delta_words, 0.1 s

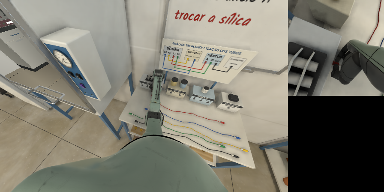R 76 721 640, -52 74 43, 62 67 -40, 0, tips 22 41 128, 25 67 130, 8 54 74, -14 53 67. Base. Camera 756, 0 79 62, 100 0 0

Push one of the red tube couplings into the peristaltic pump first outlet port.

R right 3 away 8 tipright 1t504516492i503486492m500500501r500499500 B500500500
